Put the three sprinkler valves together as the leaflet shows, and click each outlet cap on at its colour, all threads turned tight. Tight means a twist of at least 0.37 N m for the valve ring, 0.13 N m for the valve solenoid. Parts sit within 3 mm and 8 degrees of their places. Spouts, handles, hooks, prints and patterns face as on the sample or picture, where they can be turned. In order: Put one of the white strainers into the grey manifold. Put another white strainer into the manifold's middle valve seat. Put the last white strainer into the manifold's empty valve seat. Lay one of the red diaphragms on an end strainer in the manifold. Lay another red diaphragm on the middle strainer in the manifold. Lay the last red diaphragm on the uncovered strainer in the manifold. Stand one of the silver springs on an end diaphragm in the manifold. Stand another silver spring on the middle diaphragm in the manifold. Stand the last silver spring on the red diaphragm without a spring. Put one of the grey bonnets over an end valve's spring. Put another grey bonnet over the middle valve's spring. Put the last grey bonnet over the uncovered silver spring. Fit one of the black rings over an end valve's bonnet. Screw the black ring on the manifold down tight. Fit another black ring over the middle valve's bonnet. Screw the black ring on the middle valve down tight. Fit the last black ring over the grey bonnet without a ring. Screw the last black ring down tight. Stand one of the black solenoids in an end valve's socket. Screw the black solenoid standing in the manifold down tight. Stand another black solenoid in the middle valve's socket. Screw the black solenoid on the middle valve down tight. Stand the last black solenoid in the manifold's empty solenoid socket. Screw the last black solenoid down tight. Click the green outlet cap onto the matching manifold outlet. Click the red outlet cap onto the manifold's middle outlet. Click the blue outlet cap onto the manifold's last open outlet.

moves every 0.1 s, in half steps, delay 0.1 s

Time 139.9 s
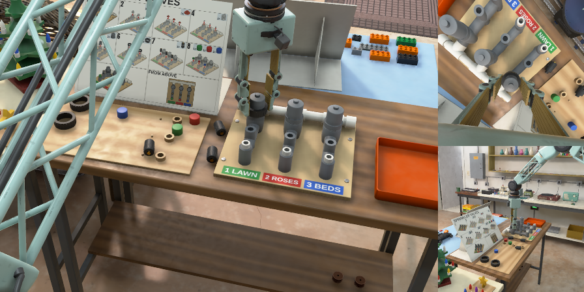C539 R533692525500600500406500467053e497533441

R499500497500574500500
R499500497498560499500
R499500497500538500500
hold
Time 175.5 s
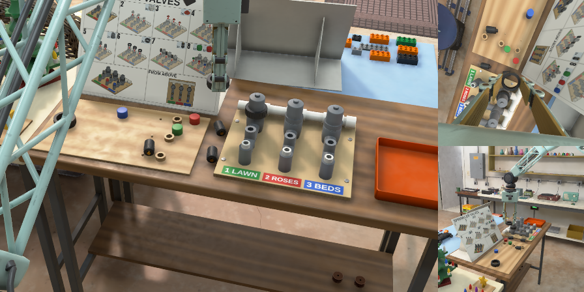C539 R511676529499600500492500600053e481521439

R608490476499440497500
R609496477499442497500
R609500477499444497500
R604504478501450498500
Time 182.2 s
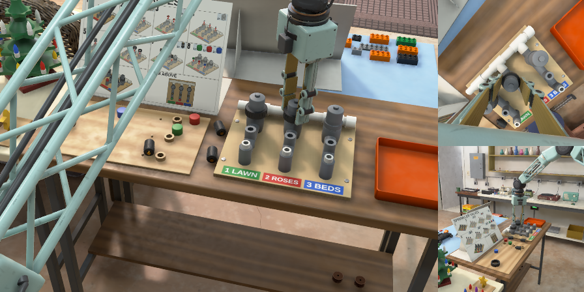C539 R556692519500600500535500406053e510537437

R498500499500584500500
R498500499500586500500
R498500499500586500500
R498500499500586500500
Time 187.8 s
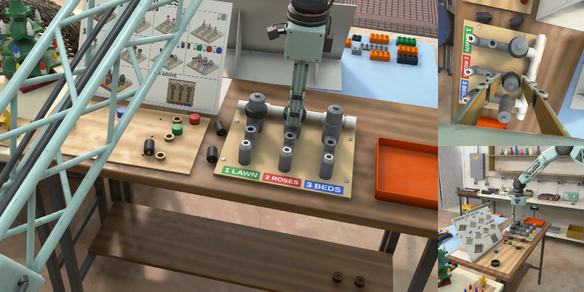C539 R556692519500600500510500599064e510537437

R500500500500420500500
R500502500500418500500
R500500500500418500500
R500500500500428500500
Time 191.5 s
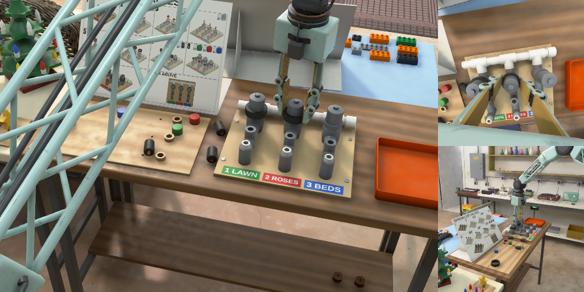C539 R556693519500600500583500443053e510537437

R498502499500582500500
R498502499499580502500
R498502499499582502500
R498502499500582500500
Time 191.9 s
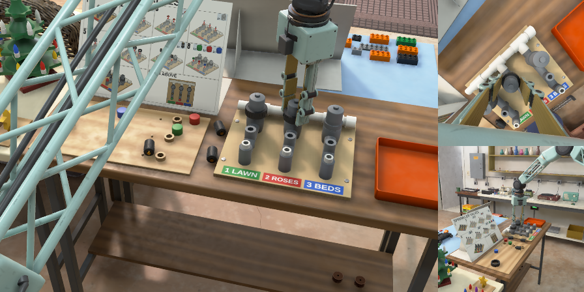C539 R556693519500600500537500407053e510537437

R498502499500582500500
R498502499500582500500
R497502501500582500500
R497502501500582500500
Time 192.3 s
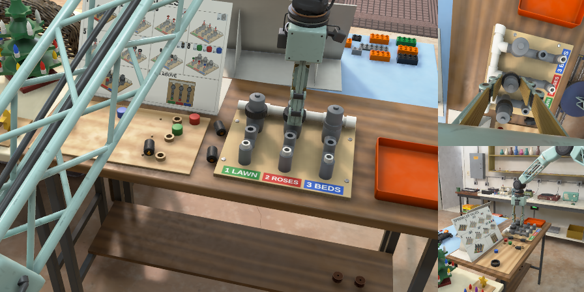C539 R556693519500600500477500403053e510537437

R497502501502582501500
R497502501502582501500
R497502501500582500500
R499502502500582500500
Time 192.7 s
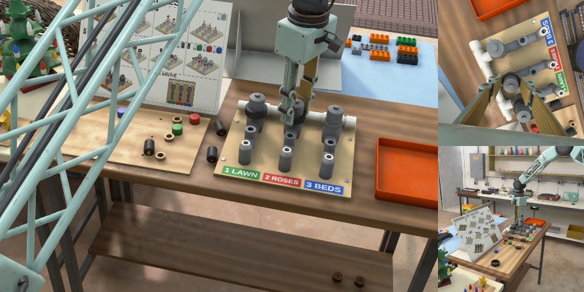C539 R556693519500600500426500433053e510537437

R499502502502582501500
R499502502502582501500
R499502502500582500500
R499502502500572500500
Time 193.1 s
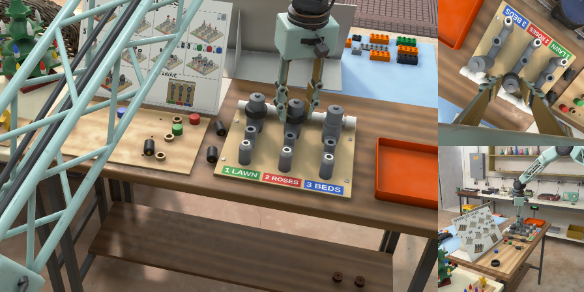C539 R556693519500600500401500487053e510537437

R499502502502558501500
R499502502500534500500
hold
hold
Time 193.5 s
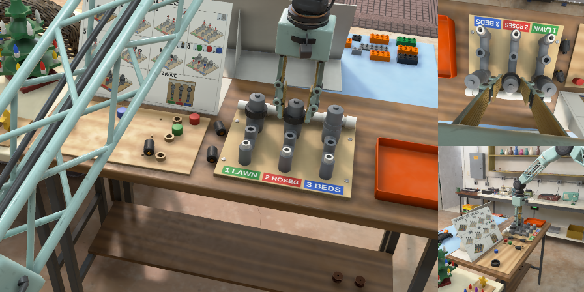C539 R556693519500600500404500528053e510537437

R500500500500500500500
hold
hold
hold
R500500500500500500511
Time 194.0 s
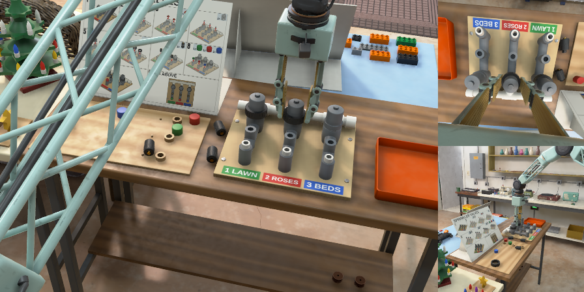C539 R556693519500600499404500529053e510537437

hold
hold
hold
hold
R500500500500482500500
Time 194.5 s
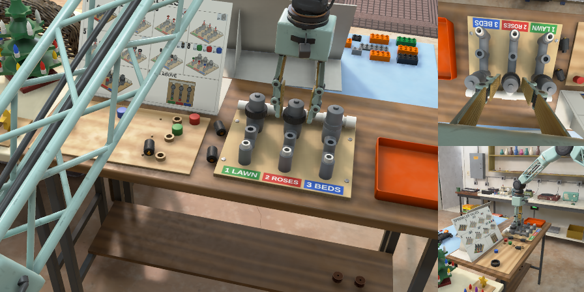C539 R556693519500600500404500529064e510537437

R500500500502454501500
R499502502502432501500
R500500500500422500500
R500500500500418500500
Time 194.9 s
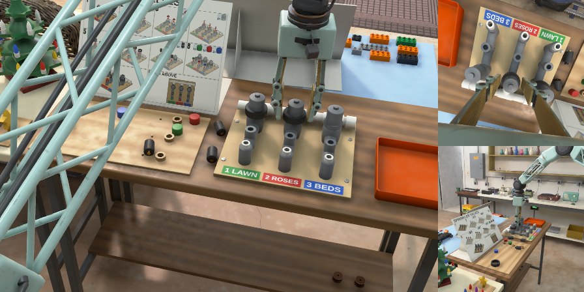C539 R556693519500600500400500501064e510537437

R500500500500418500500
R500500500500418500500
R499500502500418500500
R500500500500418500500
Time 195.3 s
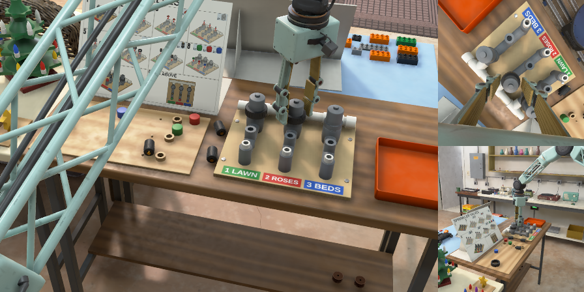C539 R556693519500600500417500444064e510537437

R500500500500418500500
R500500500500418500500
R500500500500418500500
R500500500500418500500
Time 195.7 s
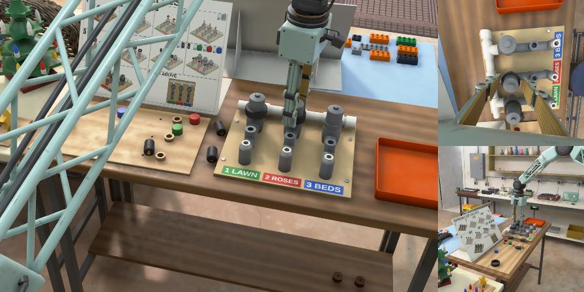C539 R556693519500600500463500407064e510537437

R500500500500418500500
R500500500500418500500
R500500500500418500500
R500500500500416500500
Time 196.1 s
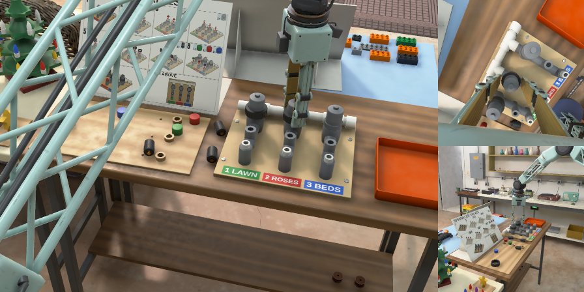C539 R556693519500600500522500402064e510537437

R500500500500418500500
R500500500500418500500
R502500501500418500500
R500500500500418500500
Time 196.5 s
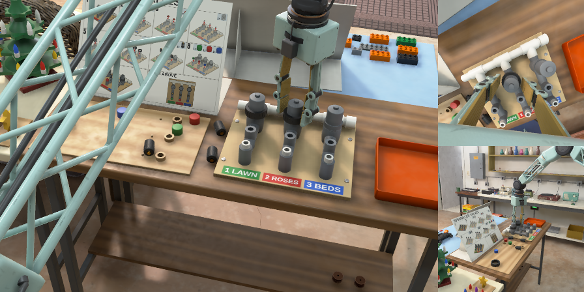C539 R556693519500600500574500432064e510537437

R500500500500418500500
R500500500500418500500
R500500500500418500500
R500500500500418500500
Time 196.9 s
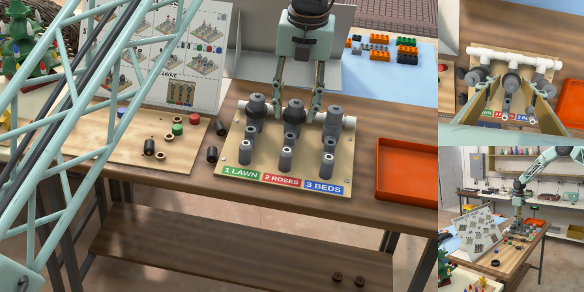C539 R556693519500600500599500486064e510537437

R500500500500418500500
R500500500500418500500
R500500500500418500500
R500500500500418500500
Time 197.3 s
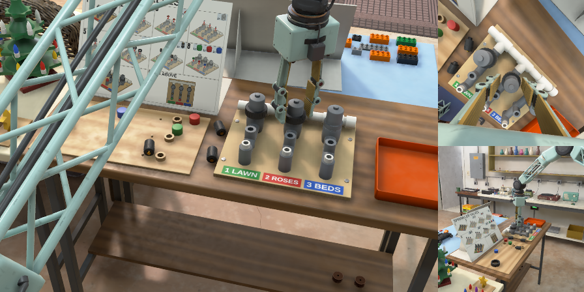C539 R556693519500600500589500545064e510537437

R500500500500418500500
R500500500500418500500
R500500500500418500500
R500500500500418500500
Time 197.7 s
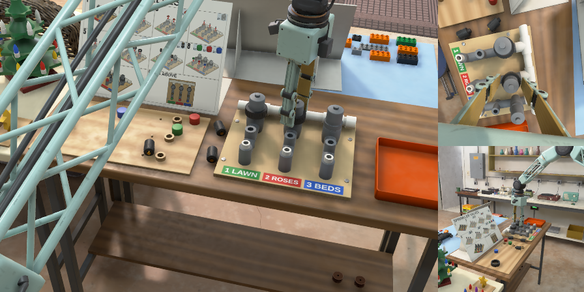C539 R556693519500600500548500588064e510538437

R500500500500418500500
R500500500500418500500
R501498498500418500500
R500500500500418500500
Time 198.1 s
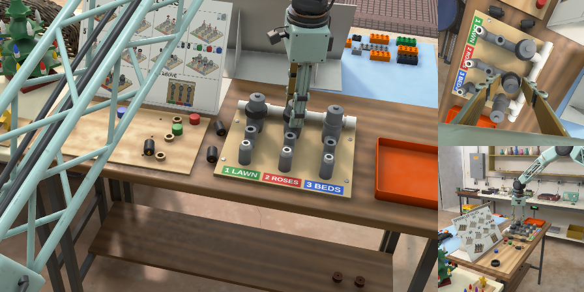C539 R556693519500600500490500599064e510538437

R500502500500418500500
R500500500500426500500
R500500500500440500500
R500500500500462500500
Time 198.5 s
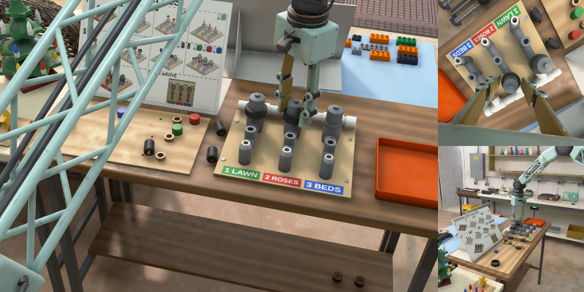C539 R556693519500600500437500577064e510537437

R500500500500484500500
hold
hold
R500500500500500500484
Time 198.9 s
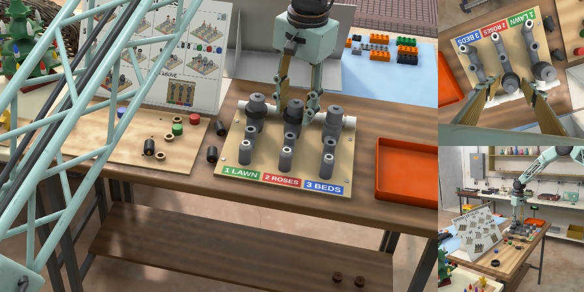C539 R556693519500600500424500565064e510537437

hold
hold
hold
hold
hold
